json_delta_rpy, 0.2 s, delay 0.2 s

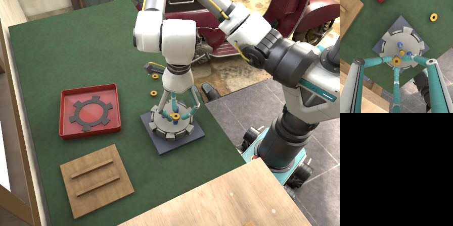R 447 -272 111, 0 0 -100, -100 10 0, 32, tips 0 -22 200, 19 12 199, -19 11 199. Camera 817 47 787, -43 -40 -81, -70 72 2

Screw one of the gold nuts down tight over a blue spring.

{"arm": {"rotation": {"roll": 0.2, "pitch": -0.3, "yaw": 25.7}}}
